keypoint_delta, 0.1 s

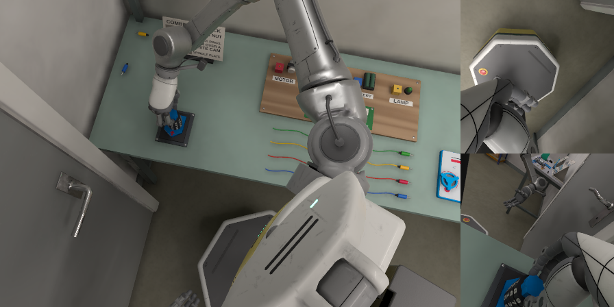R -165 1023 424, 1 100 0, -37 1 -93, 26, tips 15 29 134, 26 71 135, 7 71 135, -11 44 66. L -122 1192 -96, 63 -2 78, -13 -99 9, 104, tips 9 10 133, 25 -112 135, 6 -113 135, -11 -113 131. Base. Camera 1920, 1 96 28, 100 -1 0

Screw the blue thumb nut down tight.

R501501500505500477492499521t502521494i499491497m500490497r500501497 L500500500m500500500 B500500500
